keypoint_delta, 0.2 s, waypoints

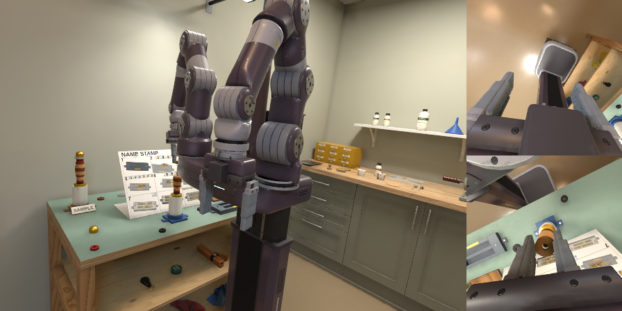R -206 237 1089, 14 96 -26, -88 0 -47, 30. L 4 216 509, 1 100 1, -82 0 58, 94. Base. Camera 1363, 2 18 98, 100 -10 0

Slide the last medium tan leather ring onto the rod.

R500510500491499496508499505 L499500499501500502500500501 B499500500
